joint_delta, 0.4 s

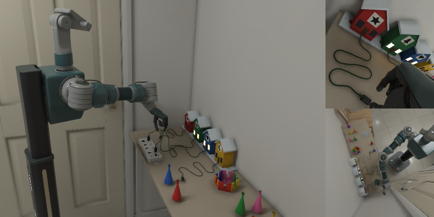R joints 82 -4 -112 61 -120 88 -71, 603 61 57, -11 -14 -98, 79 -61 0, 13, tips 15 27 125, 15 67 126, 7 44 74, -10 40 66, -21 39 59. Torso joints 710. Base. Camera -304 -1276 829, 53 77 -37, 83 -56 3

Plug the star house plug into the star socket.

R453505532481441492498501t500500500i500500500m500500500r500500499l500500499 B500500500
